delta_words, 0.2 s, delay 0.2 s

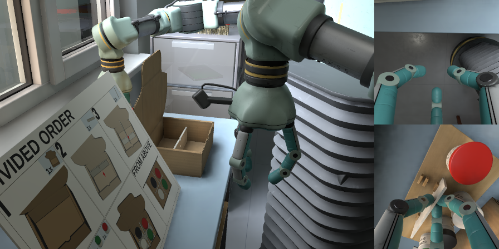R -186 425 959, 0 100 0, 98 0 -22, 4, tips 0 -14 147, 7 5 148, -7 4 148. L 112 309 512, 0 100 0, -32 0 95, 40, tips 0 28 147, 24 -14 147, -24 -14 147. Base. Camera 1199, 1 41 91, 100 -2 0

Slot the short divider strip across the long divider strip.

R up 35 away 1 cw 1 close 4t500515493i483490488m517490487 L right 0 open 1t500500500i500500500m500500500 B500500500
